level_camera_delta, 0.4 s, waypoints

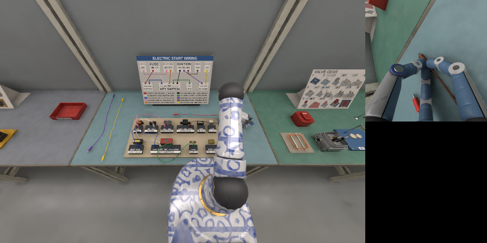R 499 755 526, 78 61 12, -61 79 -9, 2, tips 0 -8 148, 9 4 145, -8 4 145. Base. Head 0 55. Camera 770, 0 82 57, 100 0 0

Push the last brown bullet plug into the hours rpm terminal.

R495470499501500501498t500500497i487498493m513498493 B500500500
